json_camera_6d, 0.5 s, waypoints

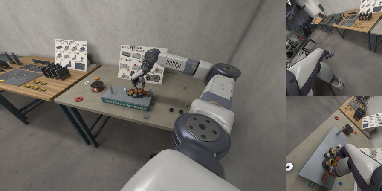R -24 -46 669, 15 79 60, -95 -5 31, 13, tips 15 27 124, 15 65 125, 7 45 62, -10 43 56, -22 42 51. L -591 21 -130, 0 77 64, 81 37 -45, 96, tips 15 12 123, 21 -106 124, 4 -106 125, -13 -107 122, -28 -104 102. Base. Head -55 40. Camera 507, 0 -77 -64
{"right": {"position": [-0.024, -0.046, 0.669], "rotation": [-0.277, 0.613, -0.740, -0.949, -0.053, 0.312], "gripper": 0.013, "thumb": [0.015, 0.027, 0.124], "index": [0.015, 0.065, 0.125], "middle": [0.007, 0.045, 0.062], "ring": [-0.010, 0.043, 0.056], "little": [-0.022, 0.042, 0.051]}, "left": {"position": [-0.591, 0.021, -0.130], "rotation": [0.580, -0.519, 0.627, 0.814, 0.370, -0.447], "gripper": 0.096, "thumb": [0.015, 0.012, 0.123], "index": [0.021, -0.106, 0.124], "middle": [0.004, -0.106, 0.125], "ring": [-0.013, -0.107, 0.122], "little": [-0.028, -0.104, 0.102]}, "base": [0.000, 0.000, 0.000], "head": [-0.951, 0.691]}

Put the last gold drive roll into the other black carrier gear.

{"right": {"position": [-0.025, -0.038, 0.676], "rotation": [-0.280, 0.611, -0.740, -0.949, -0.056, 0.312], "gripper": 0.000, "thumb": [0.018, 0.051, 0.116], "index": [0.019, 0.042, 0.117], "middle": [0.007, 0.045, 0.063], "ring": [-0.011, 0.043, 0.055], "little": [-0.021, 0.041, 0.051]}, "left": {"position": [-0.591, 0.021, -0.130], "rotation": [0.580, -0.520, 0.627, 0.814, 0.370, -0.447], "gripper": 0.096, "thumb": [0.015, 0.012, 0.123], "index": [0.021, -0.106, 0.124], "middle": [0.004, -0.106, 0.125], "ring": [-0.013, -0.107, 0.122], "little": [-0.028, -0.104, 0.102]}, "base": [0.000, 0.000, 0.000], "head": [-0.950, 0.690]}
